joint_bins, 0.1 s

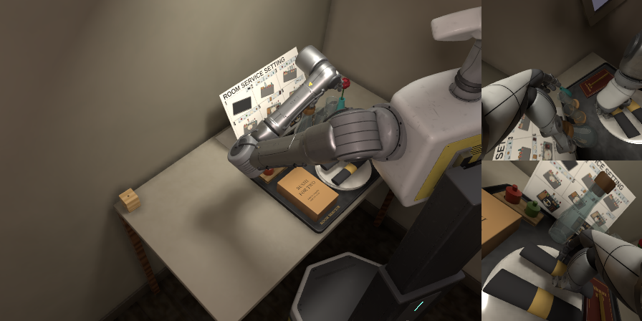R joints 5 18 -64 116 -15 -76 48, 398 2 70, 0 -1 -100, 93 37 0, 32, tips 14 24 134, 25 72 135, 7 73 135, -12 71 132. L joints 33 32 -38 134 51 -88 11, 490 48 295, 0 0 -100, -43 90 0, 104, tips 8 17 129, 25 -119 131, 7 -119 131, -11 -120 127. Torso joints 913. Base. Camera -421 700 1282, 59 -22 -78, -34 -94 0

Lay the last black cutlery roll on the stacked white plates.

127 128 127 124 125 134 129 42 128 128 128 128 128 128 128 128 128 128 128 128 128 128 128 128 128 128 128 255 128 128 128 128 128 128 128 128 128 128 128 128 128 128 128 128
